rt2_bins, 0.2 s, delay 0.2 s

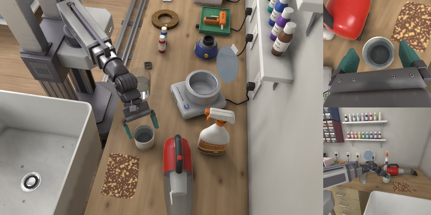R 437 -446 86, 43 -65 -62, -83 -55 0, 94. Camera 574 -878 944, -8 53 -84, 99 16 0

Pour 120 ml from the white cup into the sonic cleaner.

0 128 128 115 126 127 128 0
